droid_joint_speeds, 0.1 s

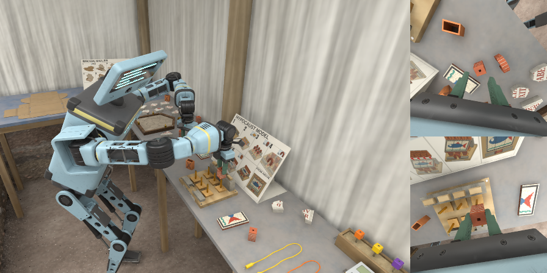R joints 127 15 -97 62 -79 90 12, 623 -107 990, 0 1 -100, 56 -83 0, 29. L joints 136 48 -107 123 -81 81 -46, 419 199 956, 1 0 -100, -88 48 -1, 44. Torso joints 403. Base. Camera 602 -1156 1738, -5 87 -48, 100 8 4

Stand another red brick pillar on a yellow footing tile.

[-0.03, -0.05, -0.01, -0.06, -0.01, -0.02, -0.01, 0.80, 0.15, 0.79, -0.16, 0.29, -0.11, 0.11, -0.05, 0.60, -0.001, 0.000, 0.000, 0.00]
